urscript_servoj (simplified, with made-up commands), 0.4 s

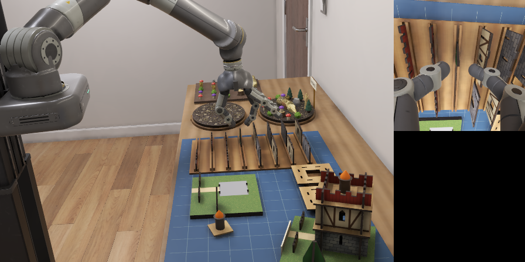R joints -59 65 -58 98 49 63 -34, 621 179 100, 7 -1 -100, 99 -14 7, 27, tips 0 -26 176, 30 125 157, 0 24 178, -30 124 157. Torso joints 856. Base. Camera 357 -1173 624, 8 92 -37, 99 -12 -8
servoj([-1.0254, 1.1259, -1.0146, 1.7017, 0.8468, 1.1077, -0.5865])
rq_move(209)
set_thumb([0.000, -0.026, 0.176])
set_index([0.030, 0.125, 0.157])
set_middle([0.000, 0.024, 0.178])
set_ring([-0.030, 0.124, 0.157])
set_torso([0.856])
set_base([0.000, 0.000, 0.0000])

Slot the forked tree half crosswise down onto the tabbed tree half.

servoj([-1.0026, 1.1544, -0.9821, 1.6890, 0.8776, 1.0845, -0.5918])
rq_move(230)
set_thumb([0.000, -0.020, 0.176])
set_middle([0.000, 0.016, 0.178])
set_base([0.000, 0.000, 0.0001])
